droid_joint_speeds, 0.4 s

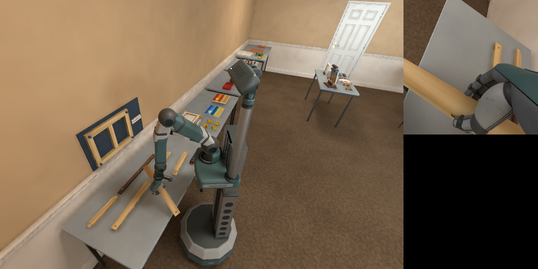R joints -12 40 135 -9 -26, 390 72 168, -27 -33 -91, 75 52 -41, 36, tips 16 17 124, 22 69 125, 4 68 126. Torso joints 786. Base. Camera 206 870 1268, -8 -79 -61, -100 7 4

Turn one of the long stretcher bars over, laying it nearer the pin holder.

[-0.04, 0.08, -0.22, 0.71, -1.22, 0.78, 0.000, 0.000, 0.000, 0.000, 0.000, 0.000, 0.000, 0.000, 0.000, 0.000, 0.000, 0.000, 0.000]
